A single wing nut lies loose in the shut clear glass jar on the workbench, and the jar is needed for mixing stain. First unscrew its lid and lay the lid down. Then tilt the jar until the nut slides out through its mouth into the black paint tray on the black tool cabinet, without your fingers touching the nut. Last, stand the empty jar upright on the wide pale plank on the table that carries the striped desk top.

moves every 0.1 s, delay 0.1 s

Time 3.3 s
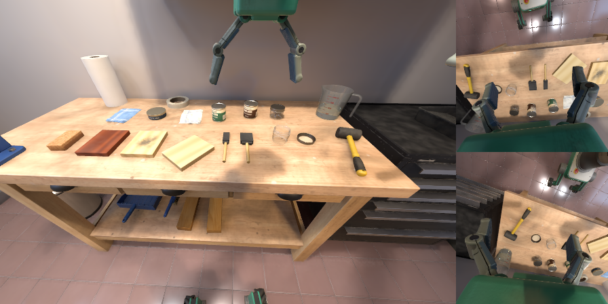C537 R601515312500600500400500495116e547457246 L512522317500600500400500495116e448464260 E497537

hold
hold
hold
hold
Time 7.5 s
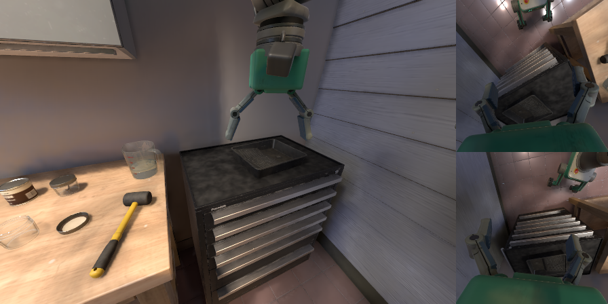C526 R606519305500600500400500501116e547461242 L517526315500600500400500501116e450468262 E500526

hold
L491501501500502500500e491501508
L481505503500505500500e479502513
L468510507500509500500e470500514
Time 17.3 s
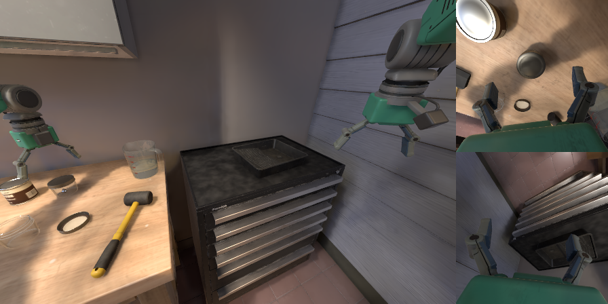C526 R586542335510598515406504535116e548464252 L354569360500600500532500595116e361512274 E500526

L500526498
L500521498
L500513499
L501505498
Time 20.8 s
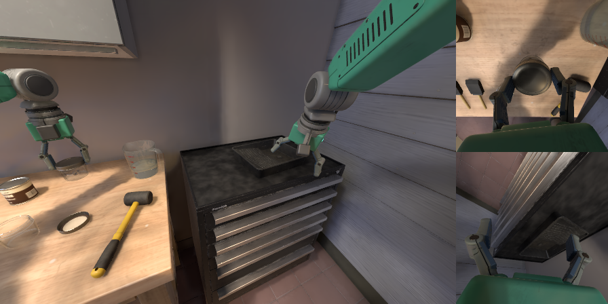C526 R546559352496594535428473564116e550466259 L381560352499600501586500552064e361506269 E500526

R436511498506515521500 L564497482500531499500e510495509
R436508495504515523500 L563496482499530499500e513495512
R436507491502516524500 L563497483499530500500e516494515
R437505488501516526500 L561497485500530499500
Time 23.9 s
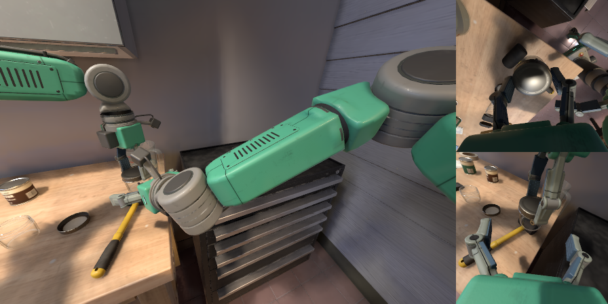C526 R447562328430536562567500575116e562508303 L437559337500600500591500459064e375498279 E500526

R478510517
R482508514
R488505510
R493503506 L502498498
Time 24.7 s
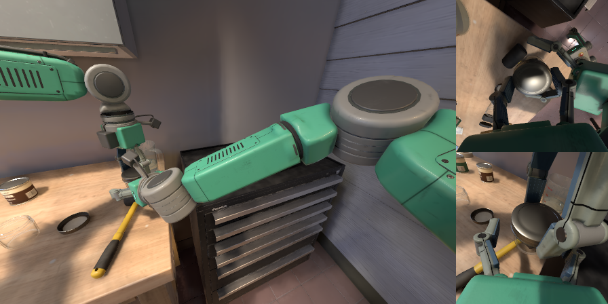C526 R436568338430536562566500575100e552515304 L437559337500600500591500459064e376498279 E500526

R502498499500500500460
R501498499500500500460
hold
R501498498500500500460
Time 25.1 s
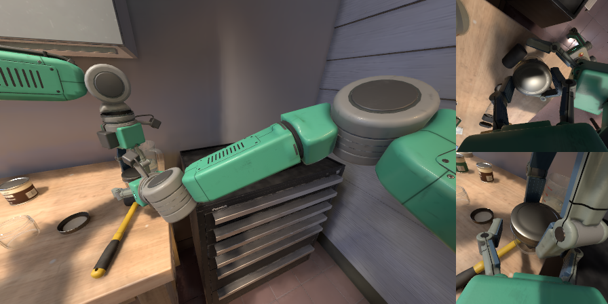C526 R436568338430536562567500575083e552515304 L437559337500600500591500459064e376498279 E500526

R501498498500500500460
R501498498501500501490
R501498498501500501490
R501498498500500500490
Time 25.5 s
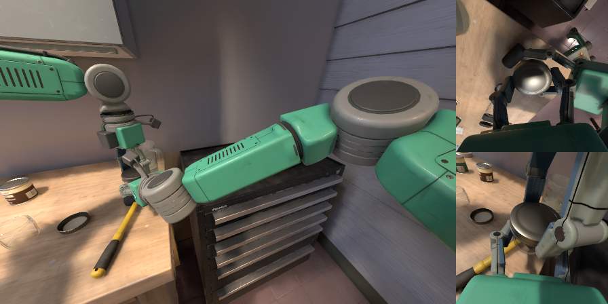C526 R436568338430535562567500575058e552516304 L437559337500600500591500459064e376498279 E500526

hold
hold
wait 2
L501498500500495500500
L501498500500487500500
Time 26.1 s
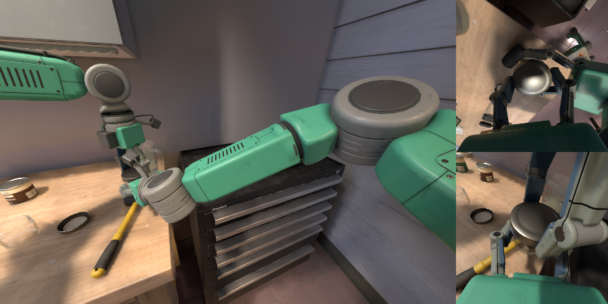C526 R436568338430536562567500574058e552515304 L437559337500600500591500459064e376498279 E500526

L501498500501476500500e502499500
L501498499501467500500
R501498498 L501498499501458500500
L501497499500451500500
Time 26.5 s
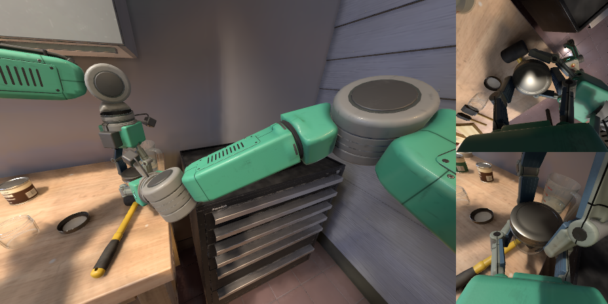C526 R436568338430536562567500575058e552515304 L437558337500600500599500490064e376496278 E500526

L501497499500449500500e507489497
L501497499500449500500
L500498499500449500500
L501498499500449500500
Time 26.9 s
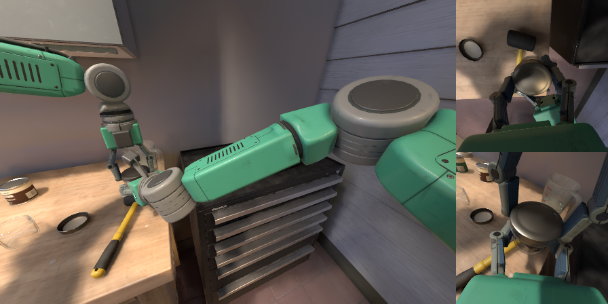C526 R436568338430536562567500574058e552515304 L437558337500600500580500559064e380491276 E500526

L501497498501449500500e511488495
L501497498501448500500
L501498498500449500500
L501497499500449500500e515487496
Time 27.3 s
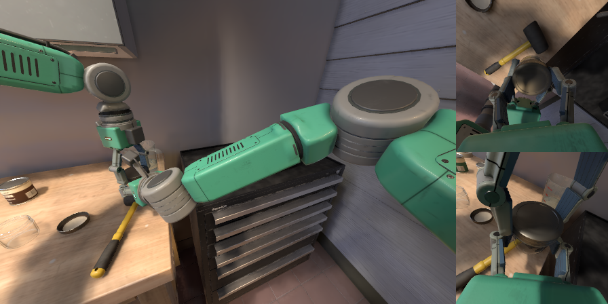C526 R436568338430536562567500575058e552515304 L437558337500600500517500599064e384484273 E500526

L502497499500449500500
L501498499500449500500
L501498498500449500500
L502498498500449500500e521487495
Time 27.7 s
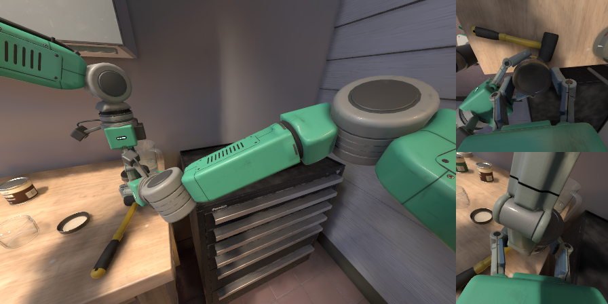C526 R436568338430536562567500575058e552515304 L437558337500600500444500583064e392477269 E500526

L502497499500449500500
L502498499500449500500
L502498499500449500500e525489496
L502498499500449500500
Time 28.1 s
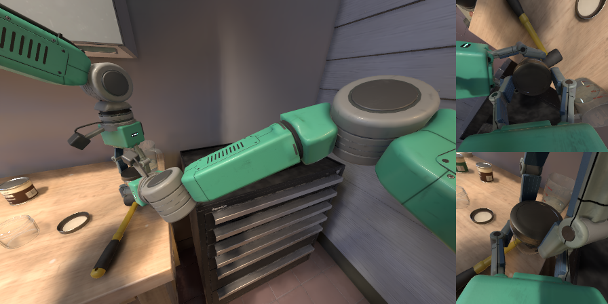C526 R436568338430536562567500575058e552515304 L437558337500600500402500521064e402471266 E500526

L502498499500449500500
L502497499500449500500
L502497499500449500500e529495498
L502498499500450500500
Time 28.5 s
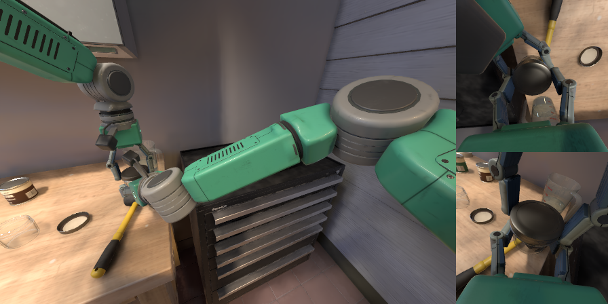C526 R436568338430536562567500575058e552515304 L437558337500600500415500447064e415466263 E500526

L501498499500450500500
L502498500500450500500
L502498500500456500500
L501498499501464500500e521502502
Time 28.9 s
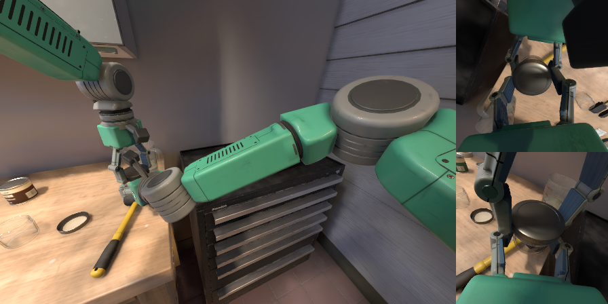C526 R436568338430536562567500575058e552515304 L437558337500600500474500403064e429464261 E500526

L501498499501475500500
L501498499500485500500
L501496499500493500500
L501494499
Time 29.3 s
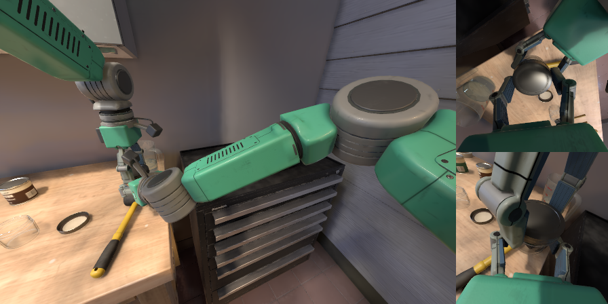C526 R436568338430536562567500574058e552516305 L437558337500600500514500401064e436464261 E500526

L501494499500500500500
hold
L501499499
hold
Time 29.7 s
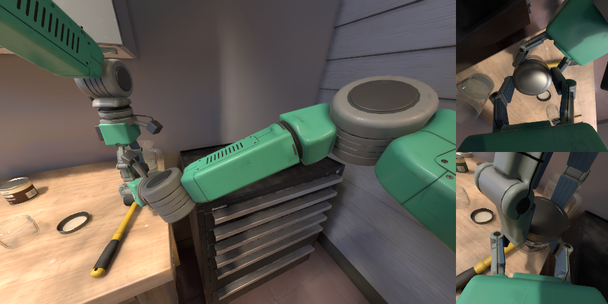C526 R436568338430536562567500575058e552515304 L437556337500600500517500401064e436464260 E500526

L501497498
L500490497
L498483495
L487483486
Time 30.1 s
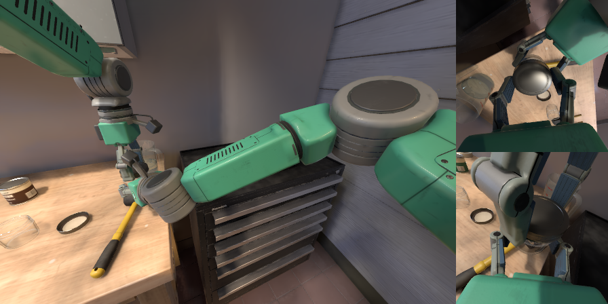C526 R436568338430536562567500575058e552515304 L437555337500600500516500401064e436464259 E500526

L474487475
L462492464
L457499460500503501500e484491474
L460512462500510501500e509496485
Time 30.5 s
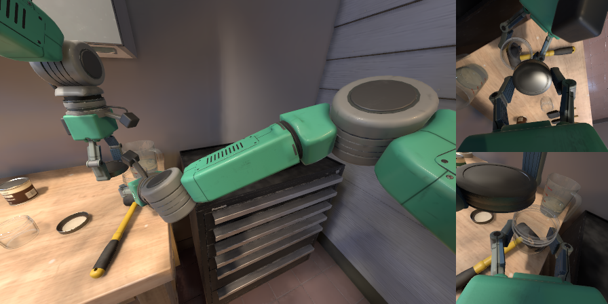C526 R435568338430536562567500575058e551515304 L426550328501600501516500401064e430460249 E500526

L464522466499517501500e521500498
L466529468499522501500e507501504
L465534467500526501500e485501504
L463537465500527501500e472501505
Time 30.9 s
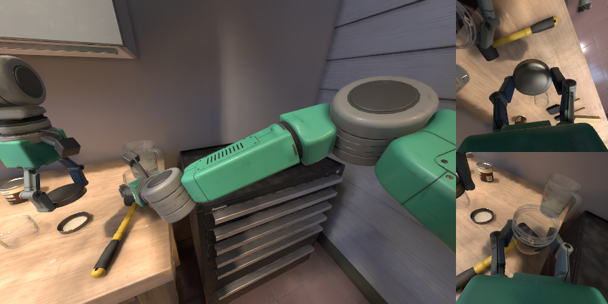C526 R436568338430536562567500574058e552516305 L409559313501600500494500400064e432458245 E500526

L463537465500527501500e463502505
L469539471500523501500e461505511
L478542479500517502500e464510520
L488539488500510502500e474512527
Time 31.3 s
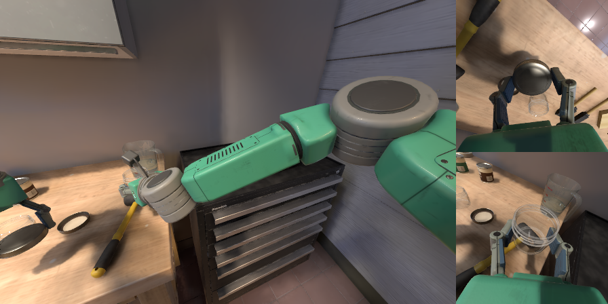C526 R436568338430536562567500575058e552516305 L394576299501600500457501410064e418459246 E500526

L497532495500504501500e484513528
L501522499
L502514499
L501506499
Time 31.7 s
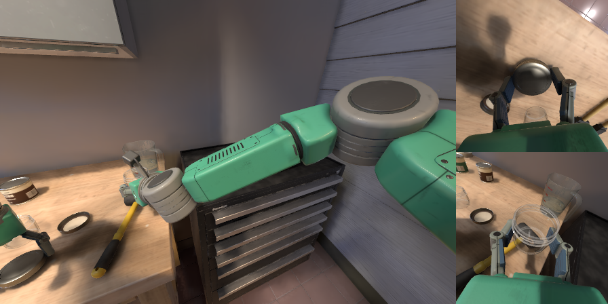C526 R436568338430536562567500575058e552516305 L391591296500600500449500414064e410464256 E500526

L501501499
hold
hold
R508494501500501500500e502494498 L501499499500500500535
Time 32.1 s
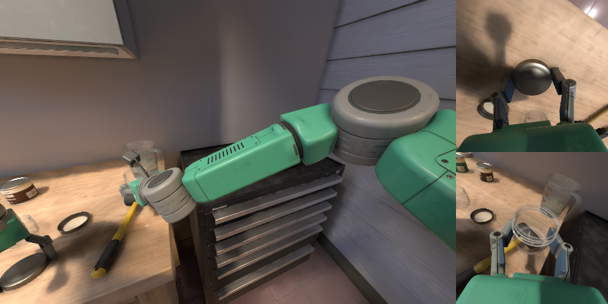C526 R436568338430536562567500575058e552516305 L391593296500600500449500414064e409465257 E500526

R516489504500502500500
R527482508500504500500
R536477512500506500500
R547475517500506500500
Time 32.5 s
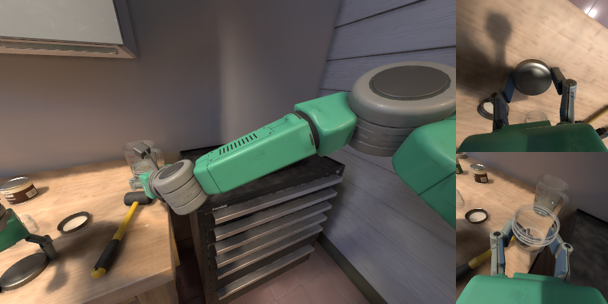C526 R444563341433536565570500572058e557511304 L391593296500600500449500414074e409465257 E500526

R554477520500506500500
R558484523500505500500e546488494
R558492524500504500500e547494494 L501496500
R559498526500503500500 L501491500
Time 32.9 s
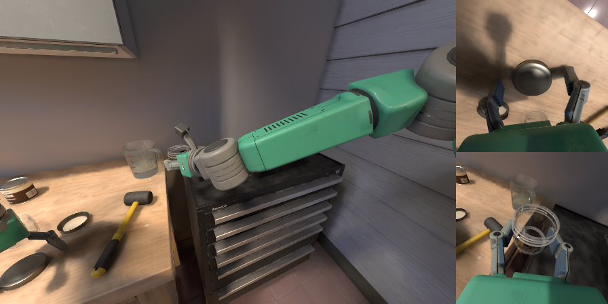C526 R467555350439536570575500566058e576504302 L391593296500600500449500414100e409465257 E500526

R559500526500502500500 L503483500
R559501526500502500500 L505471501
R559501525500502500500 L508462504
R559501525500502500500 L517457512
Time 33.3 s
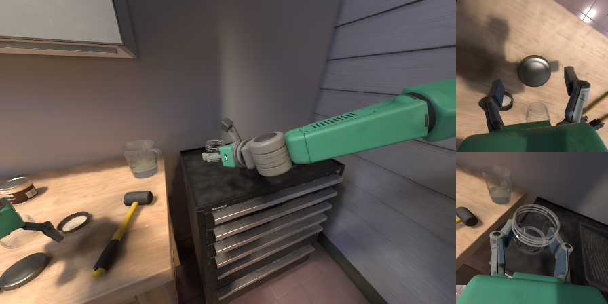C526 R492556361441536572577500563058e598506298 L392584297500600500449500414100e412462252 E500526

R559501526500503500500 L527457521
R559502527 L533458526e538496496
R558502526500502500500 L534461526e544499502
R558501526500502500500 L532465524e539502504
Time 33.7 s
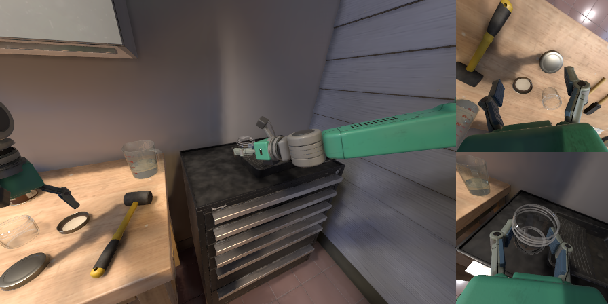C526 R517557373443536574579501561058e615510292 L403566307499600500449500414100e425458245 E500526

R558501526500503500500 L527471520e528503504
R558501526500503499500 L519478514e518503503
R557501525501502499500 L511486509e509502503
R556500525501502500500 L504493504e503502504
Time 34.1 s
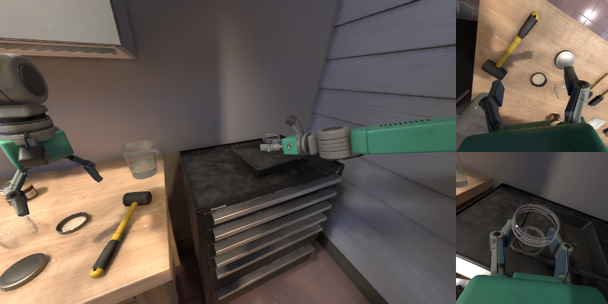C526 R542559385445536576581500558058e625512285 L413555314499600500449499414100e438459244 E500526

R556501525500503500500 L500497500
R554501525
R550500523500502499500
R540500518
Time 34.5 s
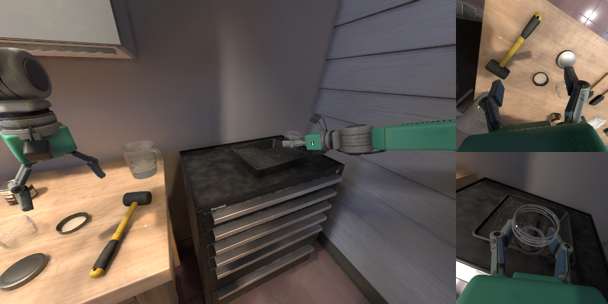C526 R566560396447536577583500556058e630513281 L414554315499600500449500414100e439459244 E500526

R529499513500502500500
R517499507
R509498503
R503498501
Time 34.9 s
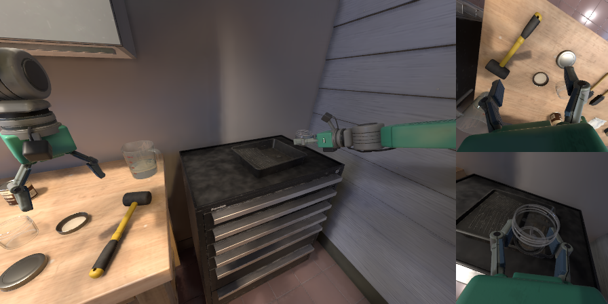C526 R578561401449536578584501555058e630514281 L414554315500600500449500414100e438459244 E500526

hold
hold
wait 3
R498497499 L498499499
R497497499 L497500499
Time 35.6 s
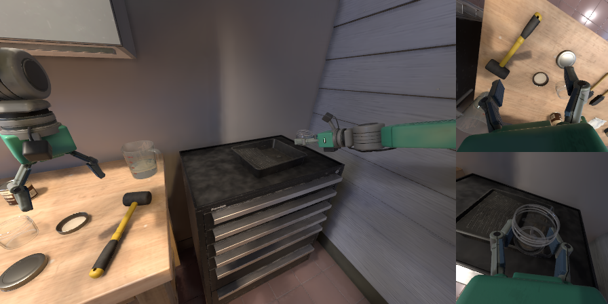C526 R578561401449536578584500555058e630514282 L414554315500600500449500414100e439459244 E500526

L497500499
R498497498
hold
hold
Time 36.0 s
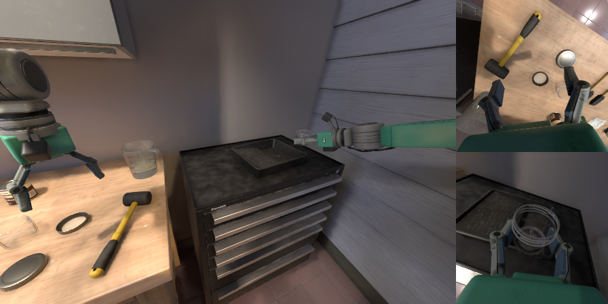C526 R578560401449536578584500555058e630514282 L413555315500600500449500414100e438459245 E500526

R495500505503498497500
R490502512505496493500
R484505521508495488500
R478506529511493483500
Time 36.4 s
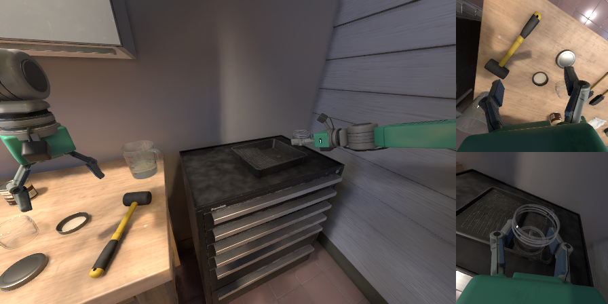C526 R575562405448536578581492558058e628515284 L413554315499600500449500414100e438459245 E500526

R473509537514491479500
R471510542516489476500
R472510540517489475500
R475507533518489475500
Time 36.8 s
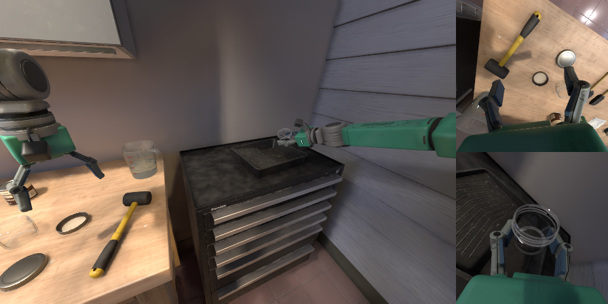C526 R564566422448536577563456563058e613523298 L413555315499600500449500414100e438459244 E500526

R484504520518489475500
R493502509518489475500
R499500502518489474500
R500499499517489475500
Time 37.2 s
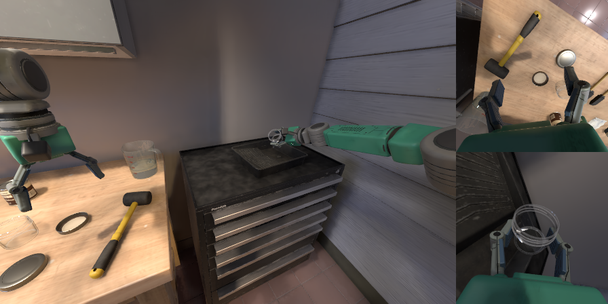C526 R559569430449535578530422555058e602532305 L413555315500600500449500414100e439459244 E500526

R499499498516489476500
R499499498515489478500
R500498498512491481500e500512502
R500499498510493484500
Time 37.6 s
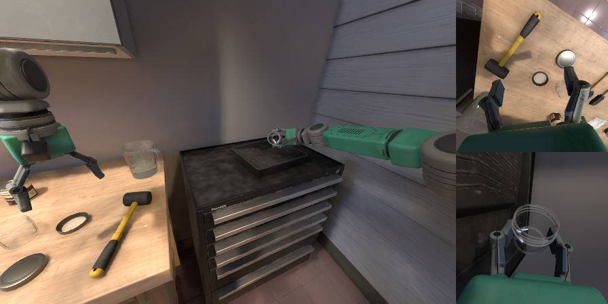C526 R559570430448535578492407537058e603534305 L413555315500600500449500414100e439459244 E500526

R500499499509494487500
R498498498509494488500
R499498498509494487500
R499497498508495488500
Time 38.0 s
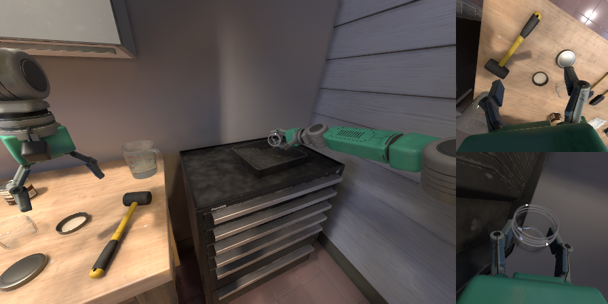C526 R559570430448535578470407522058e604537305 L413555315500600500449500414100e439459244 E500526

R499497498508495488500
R499496498509494487500
R499496498509494487500
R499496498508494488500
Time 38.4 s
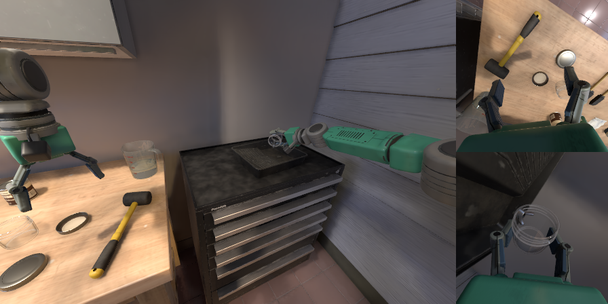C526 R559570430449535578451413507058e604538305 L413555315500600500449500414100e439459244 E500526

R499497498508495488500
R500496498508495488500
R499496498507495489500
R499497498505496492500
